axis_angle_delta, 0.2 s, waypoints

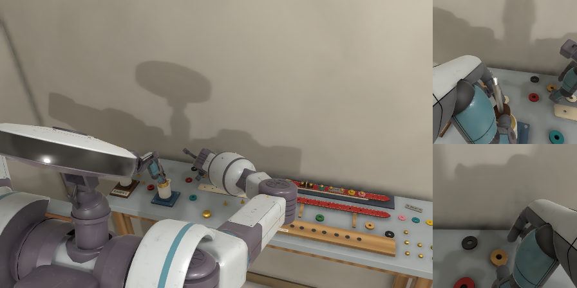R 922 83 839, 15 41 -90, 94 -35 0, 30, tips 24 24 133, 25 92 135, 9 55 93. L 747 204 942, 24 -36 -90, -86 -51 -2, 13, tips 24 -34 133, 26 -79 136, 9 -56 79. Camera -344 -437 1934, 78 28 -57, 29 -95 -7

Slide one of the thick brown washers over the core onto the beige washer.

right position: 0.0 0.0 0.0; gripper: 2.9; thumb: 0.0 0.1 0.0; index: 0.0 -0.1 0.0; middle: 0.0 0.0 0.0
left position: 0.0 0.0 -0.1; gripper: 0.0; thumb: 0.0 -0.4 -0.1; index: 0.1 0.6 -0.2; middle: 0.0 0.0 0.0
